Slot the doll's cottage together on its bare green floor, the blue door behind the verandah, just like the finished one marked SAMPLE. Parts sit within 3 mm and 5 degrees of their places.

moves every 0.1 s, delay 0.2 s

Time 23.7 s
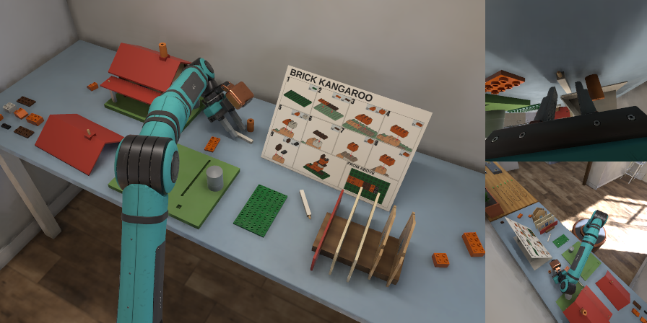C547 R496737498556571457560500580034

hold
R500499499501500500466
hold
hold
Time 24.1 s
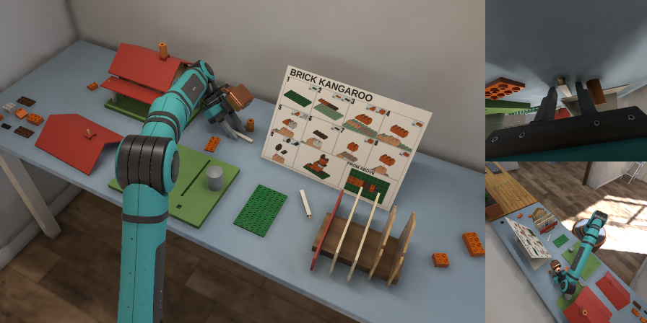C547 R496739498556571457560500580034

hold
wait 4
R500492499
R500485498
R499470496501500502500
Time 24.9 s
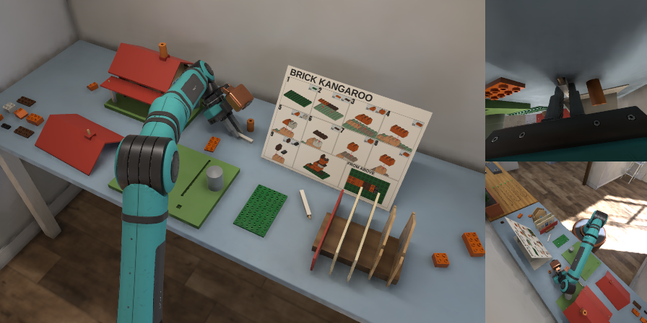C547 R496739498557571458560500580011

R496460492503500505500
R490456481508499514500
R482460469513498523500
R475468458519498533500
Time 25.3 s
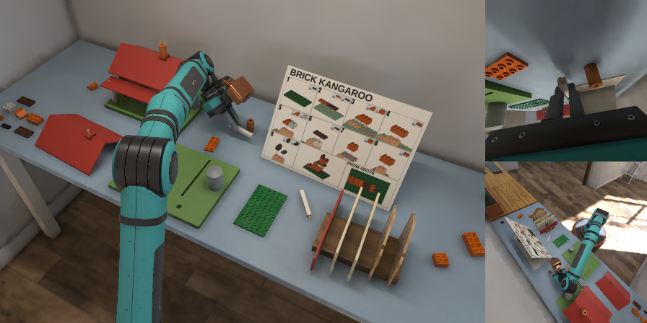C547 R496729497554574459560500580011

R470476454522498538500
R468483451524497541500
R467486450525497541500
R467487449526497540500
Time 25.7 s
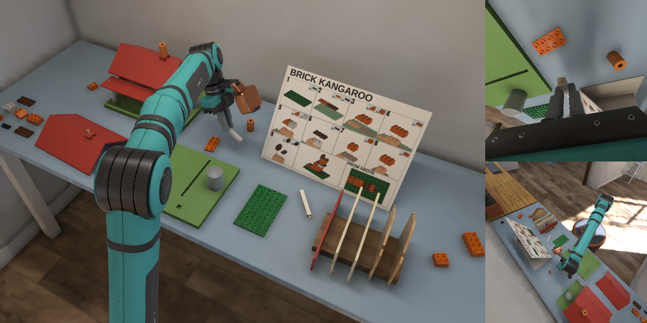C547 R487719483521596479556506583011

R467487449526497540500
R467486449527497539500
R467486447526497538500
R468486441522498532500
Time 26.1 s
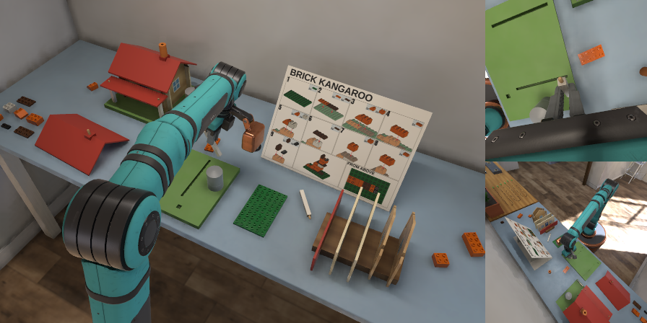C547 R475714465472595510549505587011

R468489435517499524500
R469493433510499514500
R472499435
R477506444
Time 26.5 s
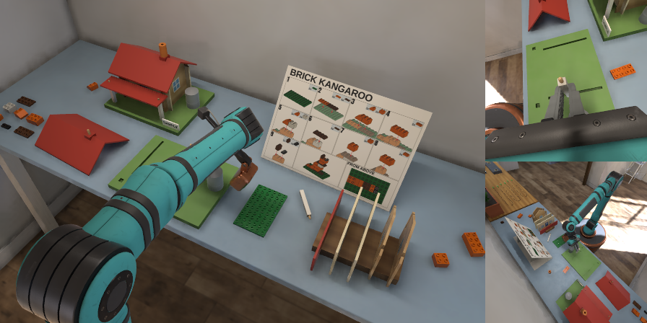C547 R463710444440573532547500588011

R482513455
R488520471499500500500
R494524484
R498522493
